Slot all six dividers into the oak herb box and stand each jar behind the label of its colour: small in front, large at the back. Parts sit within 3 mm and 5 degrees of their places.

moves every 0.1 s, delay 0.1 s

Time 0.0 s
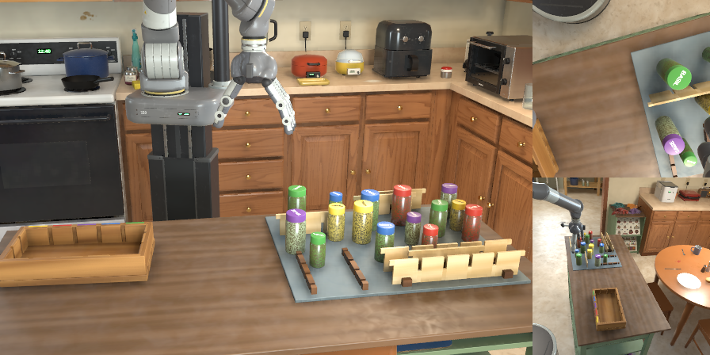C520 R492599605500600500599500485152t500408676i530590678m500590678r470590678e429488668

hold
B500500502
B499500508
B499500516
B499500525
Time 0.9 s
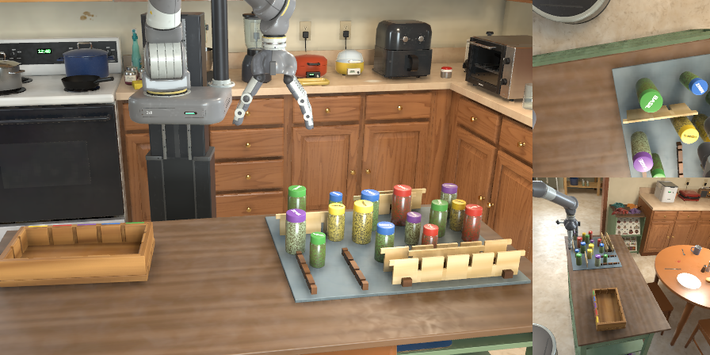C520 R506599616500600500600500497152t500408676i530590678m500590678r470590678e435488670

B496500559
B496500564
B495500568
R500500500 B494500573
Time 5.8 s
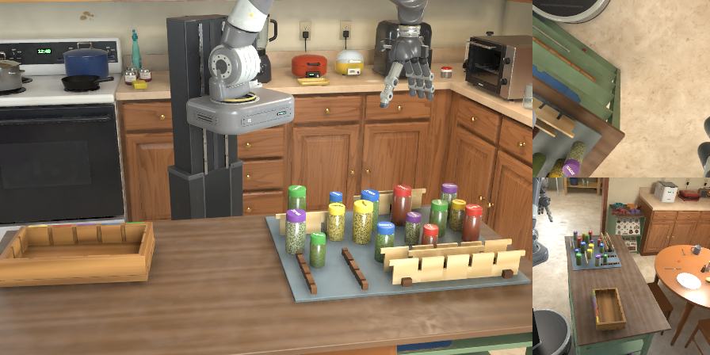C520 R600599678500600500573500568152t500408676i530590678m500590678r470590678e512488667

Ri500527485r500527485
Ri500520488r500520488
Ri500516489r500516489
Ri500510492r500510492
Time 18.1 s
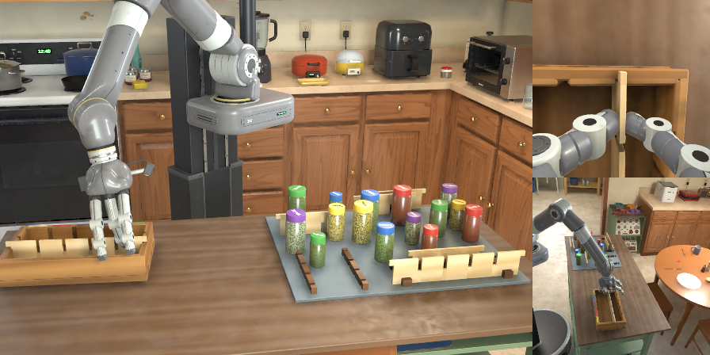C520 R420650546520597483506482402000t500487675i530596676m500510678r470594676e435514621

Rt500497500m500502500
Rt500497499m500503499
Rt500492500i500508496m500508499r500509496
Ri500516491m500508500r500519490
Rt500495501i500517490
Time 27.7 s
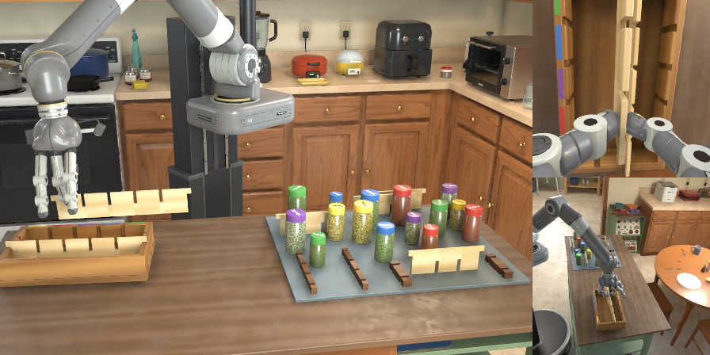C520 R387627551509599490509489401000t500488675i530595676m500511677r470595677e437509625

R449507507
R462508505
R476508503
R488508502
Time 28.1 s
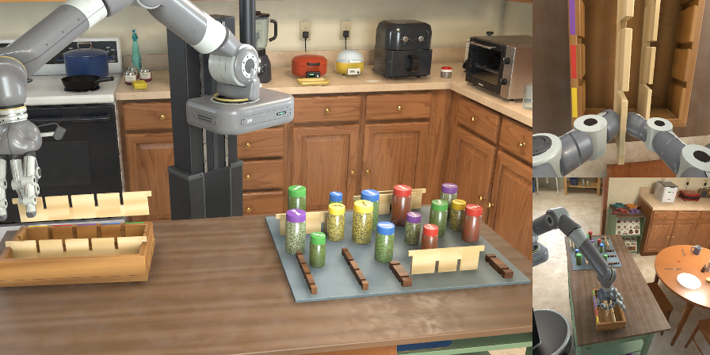C520 R366630553510599490509489401000t500488675i530595676m500511677r470595677e424520624

R496505501
hold
R500500500
hold
hold
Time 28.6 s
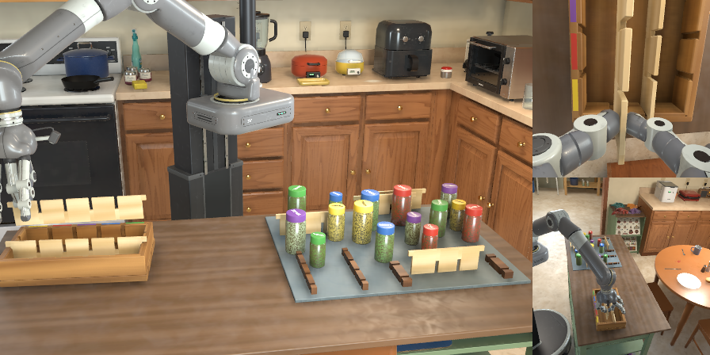C520 R364632554509599490509489401000t500488675i530595676m500511677r470595677e422522623

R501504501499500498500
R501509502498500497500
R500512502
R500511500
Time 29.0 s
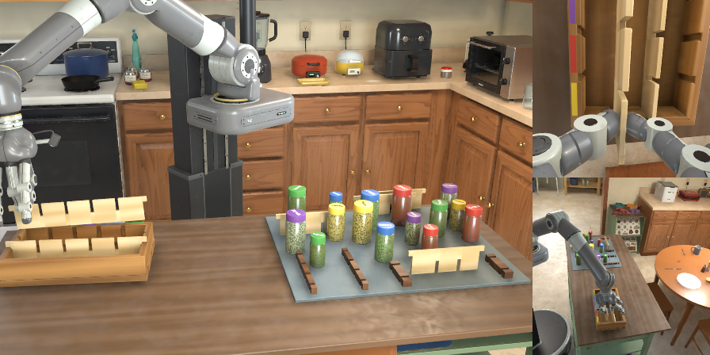C520 R364635554511599488508487401000t500488675i530595676m500511677r470595677e421523624

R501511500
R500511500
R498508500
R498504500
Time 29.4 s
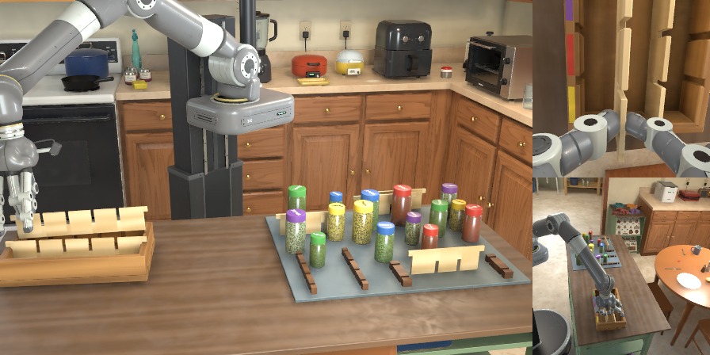C520 R364640554512599488508487401000t500490674i530595676m500507676r470595677e419525623

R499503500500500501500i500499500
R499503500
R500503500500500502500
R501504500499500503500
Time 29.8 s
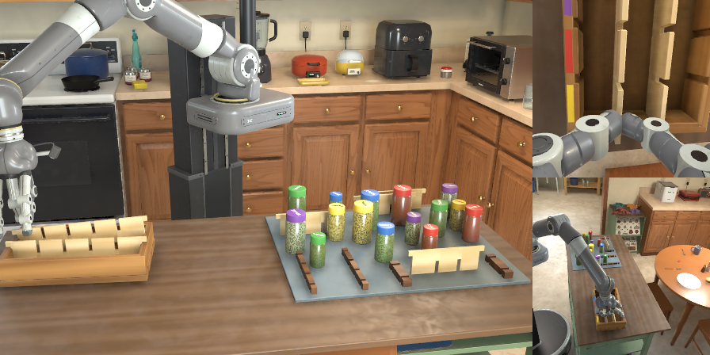C520 R363642554510599488508487401000t500490674i530594676m500507676r470595677e419526623

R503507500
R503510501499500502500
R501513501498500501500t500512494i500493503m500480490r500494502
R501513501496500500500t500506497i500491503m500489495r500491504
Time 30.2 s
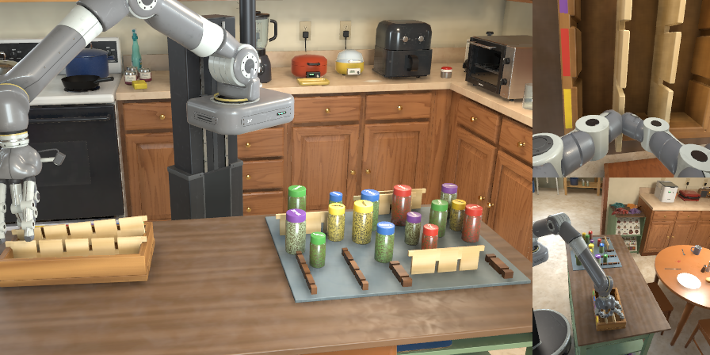C520 R364645554507599486509486401000t500491674i530594676m500506675r470594677e420526622

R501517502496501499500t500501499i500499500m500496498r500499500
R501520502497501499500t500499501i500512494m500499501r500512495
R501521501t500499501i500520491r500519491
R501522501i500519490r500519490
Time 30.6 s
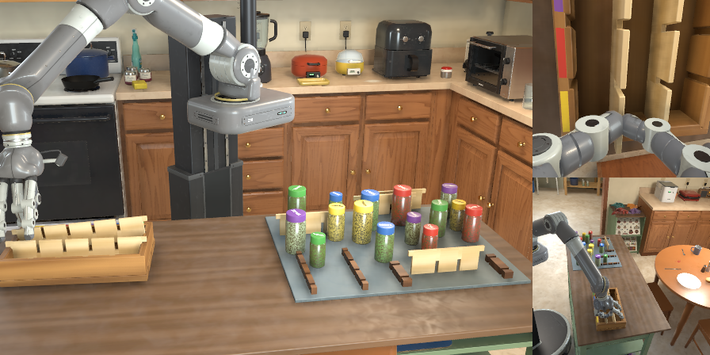C520 R364645554507598480508479402000t500491673i530595675m500507674r470596676e418524625

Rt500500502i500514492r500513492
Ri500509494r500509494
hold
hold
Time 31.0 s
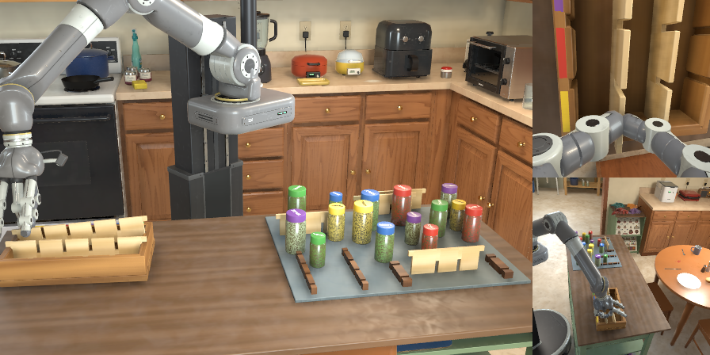C520 R364645554507598479508479403000t500492673i530613666m500507674r470613666e418524625

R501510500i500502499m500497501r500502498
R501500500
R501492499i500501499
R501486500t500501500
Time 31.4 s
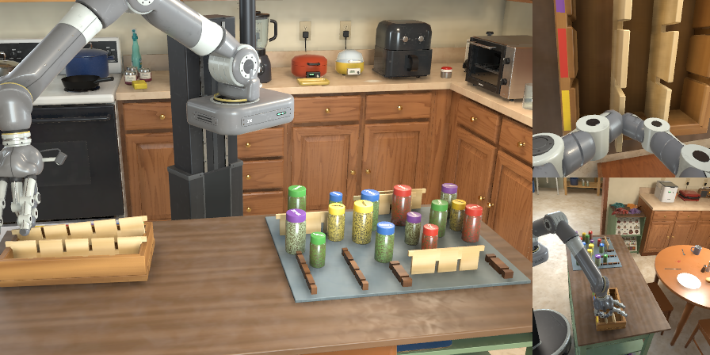C520 R364644554507598481508480402000t500490675i530616664m500507676r470615665e419523626

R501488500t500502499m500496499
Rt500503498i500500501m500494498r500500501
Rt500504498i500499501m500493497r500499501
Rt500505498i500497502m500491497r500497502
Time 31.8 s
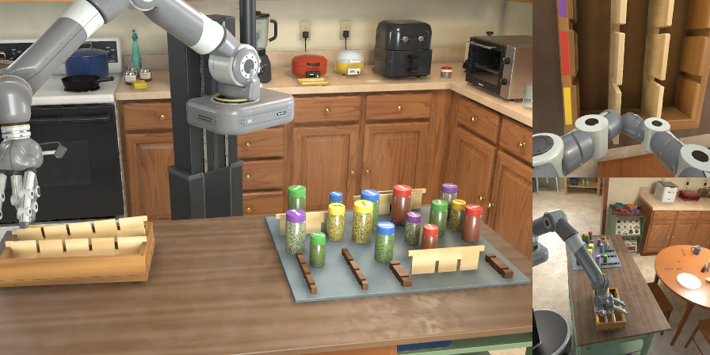C520 R365641554507598481508480402000t500489675i530617664m500508677r470616664e420521626

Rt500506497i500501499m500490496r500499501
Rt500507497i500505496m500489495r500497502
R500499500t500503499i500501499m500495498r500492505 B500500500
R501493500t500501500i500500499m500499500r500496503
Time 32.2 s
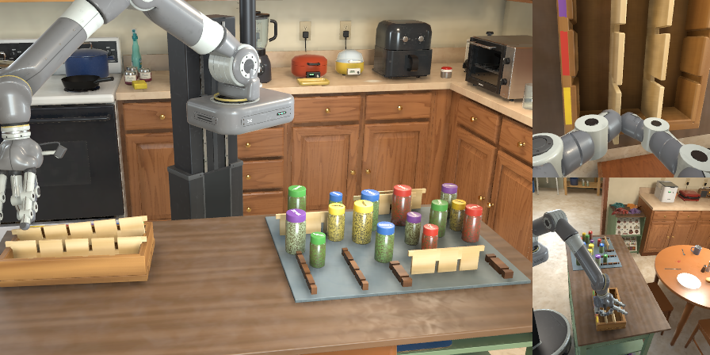C520 R365641554508598481508480402000t500489675i530613667m500508676r470613667e420521626

R503486500t500500499i500502498r500497502
R514481501t500500499i500506495
R527480503t500501499i500508494r500501499
R542485504501500501500i500508494r500502498
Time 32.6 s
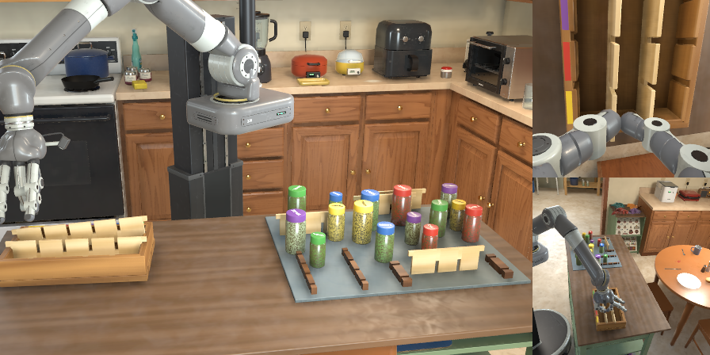C520 R369634554507598481508480402000t500488675i530608670m500508677r470608670e422517628

R553491504501500502500
R559497504501500502500i500506495
R559500505501500502500
R559503505501500502500t500503500m500498499
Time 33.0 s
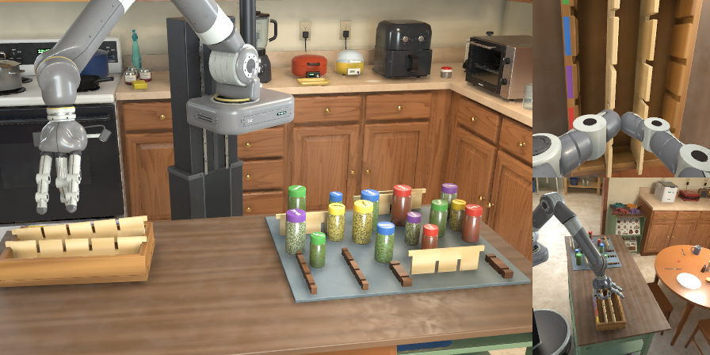C520 R392631557504598481508481402000t500488675i530611668m500508677r470610668e436505631

R558504505501499502500
R552505505
R542506504501500500500
R527509502m500497499
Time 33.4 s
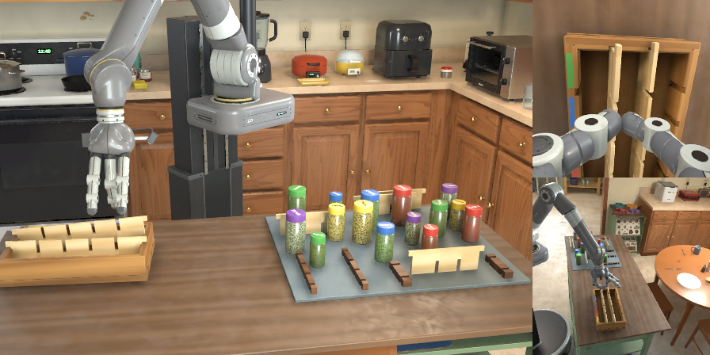C520 R416633559502598482509482402000t500488676i530611668m500509677r470610668e450497634

R514511500501500500500
R505513500
R501513501
R500511501
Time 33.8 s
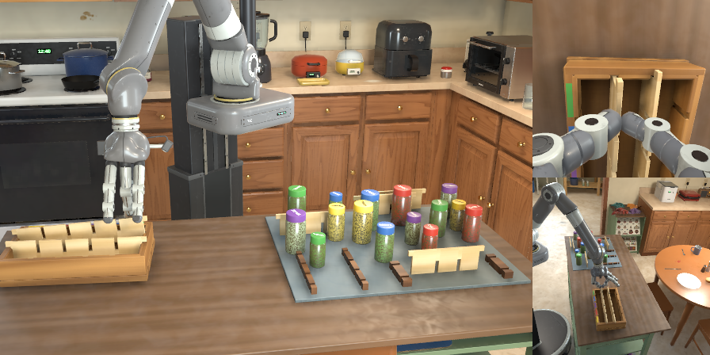C520 R422638559501599483509483402000t500489676i530611668m500509677r470610668e453498632

R500508500
R500506500t500504498i500506495m500495498r500501500
R501508500i500508494m500495498r500503498
R501510500r500503498
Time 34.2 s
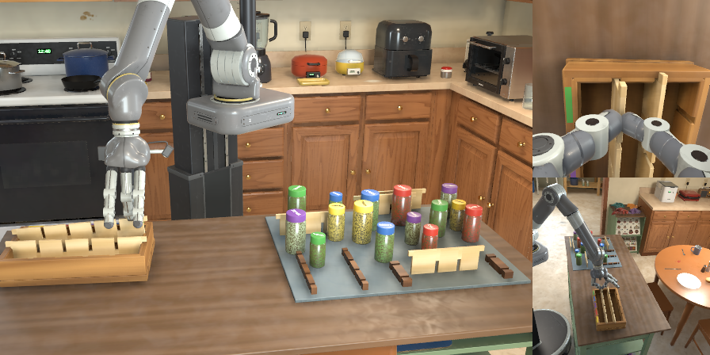C520 R422641560501598483509482402000t500490675i530611668m500508677r470611667e452499630

R501512500i500508494r500503498
R501515500r500503498
R501517500
R501519500
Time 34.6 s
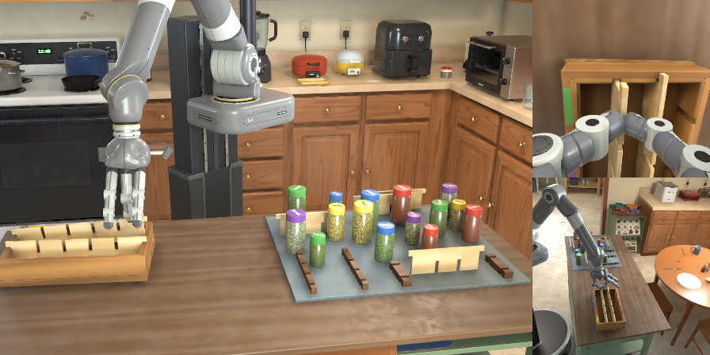C520 R422642560501598482509482402000t500491673i530618663m500511676r470615665e451500629

R502520500
R501514499m500488496
Rt500506498m500488496
Rt500507498i500499500m500487496r500499501
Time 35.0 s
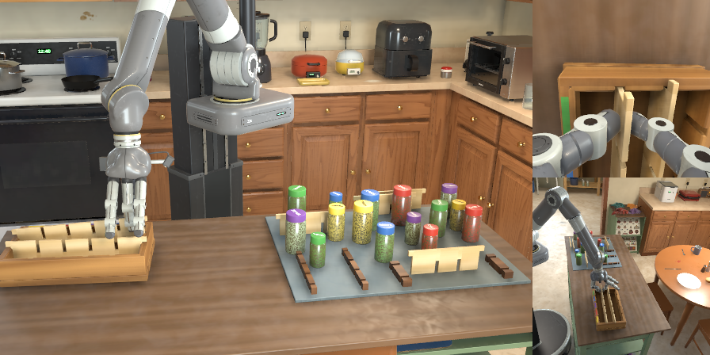C520 R422647560502599483509483402001t500488675i530619662m500512678r470615665e450502627

Rt500508497i500499501m500486494r500498501
Rt500507497m500487495r500497502
Rt500503499m500495498r500499500
Rt500499500i500501500m500501500r500502499
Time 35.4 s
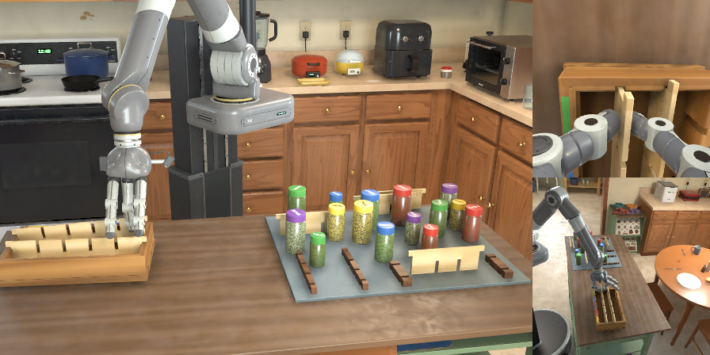C520 R422647560501598483509483402001t500488675i530619662m500512678r470613666e450502627

Rt500498500i500501500m500502500
Rt500496500m500503500r500502499
Rt500496500m500504500
Rt500494500i500502499m500505499r500504497
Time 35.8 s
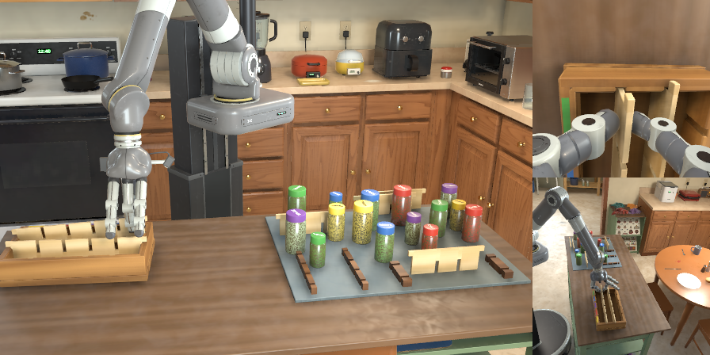C520 R423647560502599483509483402006t500486675i530620662m500515679r470615665e450502627

Rt500495500i500504497m500503499r500506495
Rt500496500i500505496r500507494
Rr500505495
R500499500i500502498r500504497
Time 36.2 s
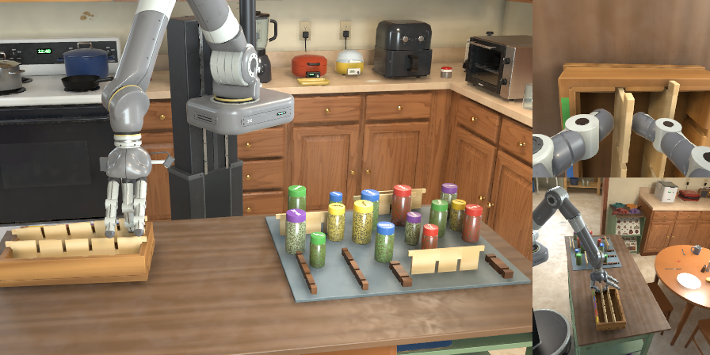C520 R422647560502599483509483402015t500481675i530623658m500519678r470621660e450502627

hold
R500499500i500503497r500502499
R500493500
R500485500
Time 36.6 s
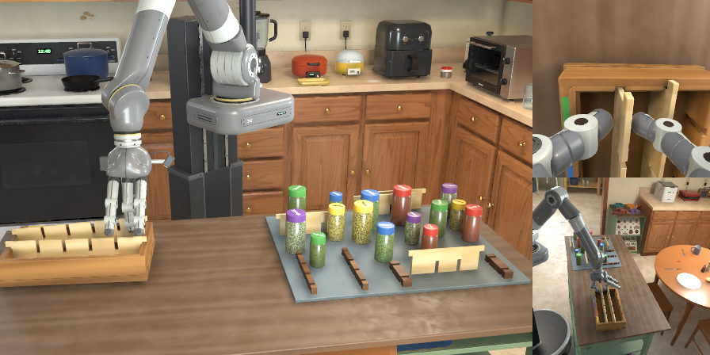C520 R422646560502599483509483402016t500480675i530622660m500519678r470625657e450502627

R500479500
R500476500500498500500r500502498
R500481500500493500500r500502498
R500489500501487500500
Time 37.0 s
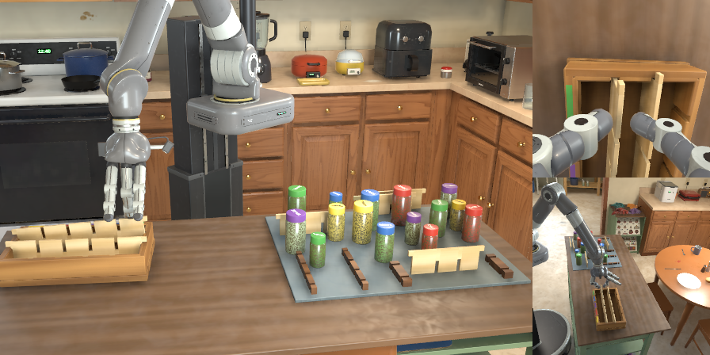C520 R422637559502598482512482402016t500480675i530622659m500519678r470623658e452498632

R499495500502480500500
R499497499502473500500
R499498499501468500500r500503497
R500499499501466500500
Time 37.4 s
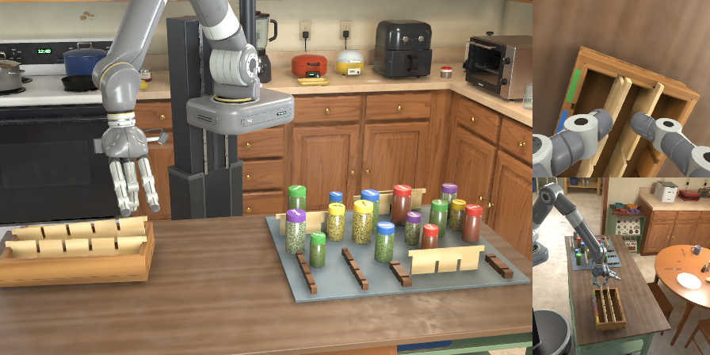C520 R422635559507599486545485412016t500480675i530622659m500519678r470623659e449498634

R500500499501466501500
R500500499501466501500
R500500499501466501500
R499501499501466501500
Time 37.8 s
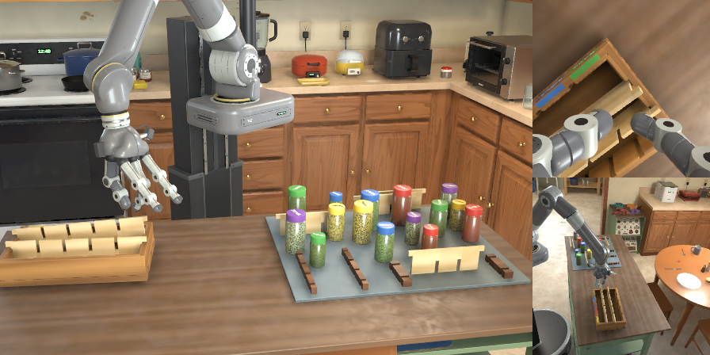C520 R422634559511599493584487448016t500480675i530622659m500519678r470622659e443500633

R500501499501467501500
R500501499500470502500
R500500500500476502500
R501500500500483501500
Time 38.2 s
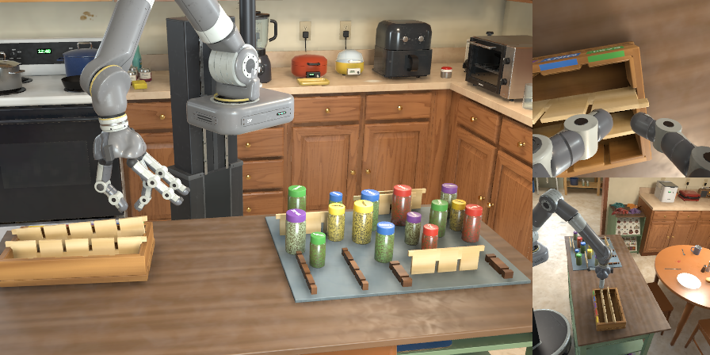C520 R422635559511599499599489493016t500480675i530622659m500519678r470622659e439503632

R500501499500489500500
R500501500500493500500
hold
hold
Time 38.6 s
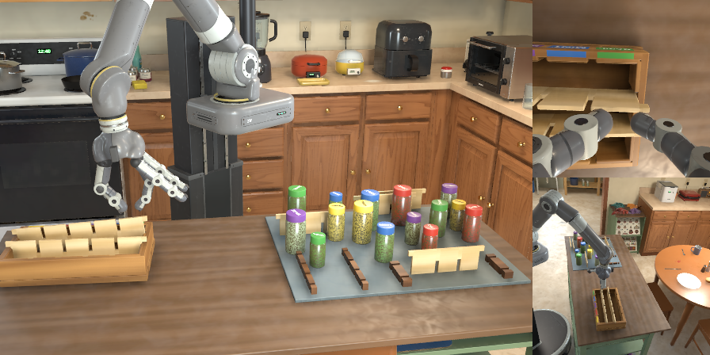C520 R422635559510599501599490509016t500480675i530622659m500519678r470622659e437504632

R501503500t500502500i500503497m500498500r500502498
R501507500t500504500m500496500
R500509500
R500508500t500504500i500503497m500496500
